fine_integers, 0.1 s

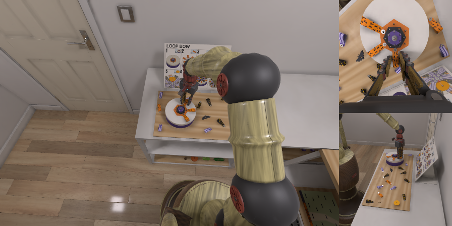R 572 299 89, 0 0 -100, 23 97 0, 25. Base. Camera 41 218 849, 47 17 -86, 34 -94 0
57157,29871,8868,3603,31200,57,2510,0,0,0

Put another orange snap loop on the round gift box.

57187,29940,9062,3591,31095,-25,3222,-4,3,2
